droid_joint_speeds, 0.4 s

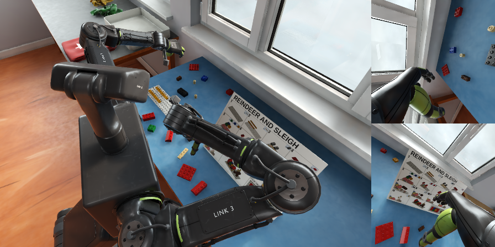R joints 114 12 -81 133 85 -103 119, 295 12 257, 0 0 -100, 100 0 0, 96, tips 15 -12 123, 21 106 124, 4 106 125, -13 107 122, -28 104 102. L joints 21 113 -45 95 64 -31 9, 373 704 180, -4 62 -79, -100 -2 4, 76, tips 15 -1 124, 24 -92 125, 6 -92 125, -10 -40 66, -21 -39 59. Torso joints 327. Base. Camera 89 -373 875, 20 63 -75, 94 -33 -2

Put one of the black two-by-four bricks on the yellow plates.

[0.00, 0.00, 0.00, 0.00, 0.00, 0.00, 0.00, 0.00, 0.000, 0.000, 0.000, 0.000, 0.000, 0.000, 0.000, 0.000, 0.000, 0.000, 0.000, 0.000, 0.000, 0.000, 0.000, 0.31, -0.49, 0.16, -0.55, 0.62, -0.89, -1.34, 0.21, 0.000, 0.000, 0.000, 0.000, 0.000, 0.000, 0.000, 0.000, 0.000, 0.000, 0.000, 0.000, 0.000, 0.000, 0.000, -0.001, 0.000, 0.000, 0.000]
